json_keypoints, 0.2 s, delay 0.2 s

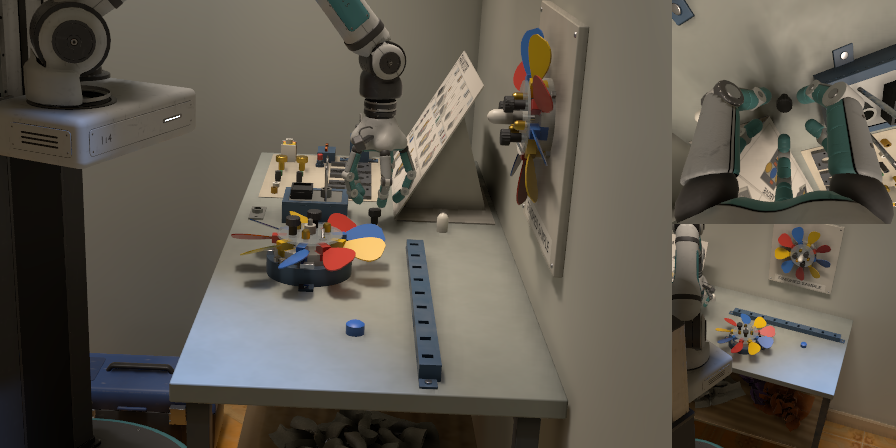R 445 391 58, 0 0 -100, -62 79 0, 59, tips 0 -37 147, 36 -12 147, 22 30 147, -22 30 147, -36 -12 147. Camera 1183 -1358 614, -40 86 -31, 90 43 3
{"arm": {"points": [444.4, 390.8, 178.4, 468.9, 360.3, 58.3, 420.1, 422.2, 58.5], "thumb": [0.0, -37.5, 146.9], "index": [35.8, -11.6, 146.7], "middle": [21.9, 30.1, 146.5], "ring": [-22.0, 30.5, 147.0], "little": [-35.6, -11.7, 146.8]}}

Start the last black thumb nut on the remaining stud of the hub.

{"arm": {"points": [444.1, 388.8, 176.6, 467.9, 359.1, 56.5, 420.4, 419.5, 56.8], "thumb": [0.0, -35.5, 146.9], "index": [33.9, -11.1, 146.7], "middle": [21.4, 29.5, 146.9], "ring": [-20.6, 28.5, 147.0], "little": [-33.6, -11.3, 146.8]}}
